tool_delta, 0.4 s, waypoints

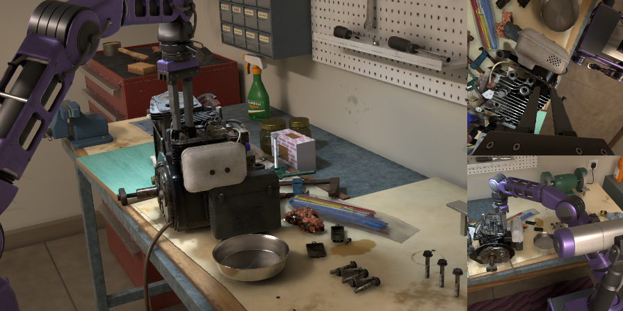R -136 412 1441, -1 100 -1, -76 -1 -65, 21. Camera 663, -2 32 95, 100 7 0

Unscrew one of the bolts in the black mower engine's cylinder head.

R499500500501500609500
